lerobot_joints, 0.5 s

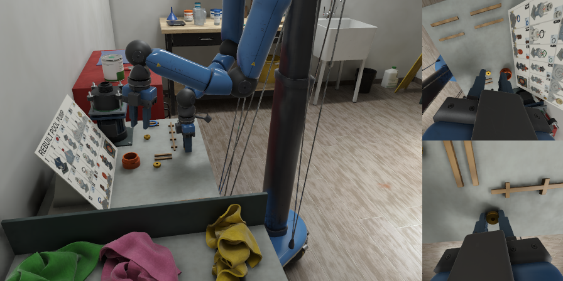R joints -38 -6 79 0 -72 36, 308 -37 18, 0 1 -100, 3 -100 -1, 27. L joints -6 8 106 0 -110 68, 490 175 258, 8 0 -100, 88 -47 7, 32. Torso joints 833. Base. Camera 483 1106 724, -20 -84 -50, -97 23 1
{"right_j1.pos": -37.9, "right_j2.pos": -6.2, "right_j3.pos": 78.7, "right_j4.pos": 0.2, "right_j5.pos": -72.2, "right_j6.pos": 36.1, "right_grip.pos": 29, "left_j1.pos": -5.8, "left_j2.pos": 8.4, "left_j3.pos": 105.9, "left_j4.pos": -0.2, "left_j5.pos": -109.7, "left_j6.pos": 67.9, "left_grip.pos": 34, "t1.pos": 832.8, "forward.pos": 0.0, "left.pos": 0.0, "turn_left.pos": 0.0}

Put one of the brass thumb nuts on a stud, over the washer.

{"right_j1.pos": -30.4, "right_j2.pos": 0.6, "right_j3.pos": 82.9, "right_j4.pos": 0.2, "right_j5.pos": -83.4, "right_j6.pos": 28.6, "right_grip.pos": 15, "left_j1.pos": -5.8, "left_j2.pos": 8.5, "left_j3.pos": 105.8, "left_j4.pos": -0.2, "left_j5.pos": -109.6, "left_j6.pos": 67.9, "left_grip.pos": 34, "t1.pos": 832.8, "forward.pos": 0.1, "left.pos": 0.1, "turn_left.pos": 0.0}
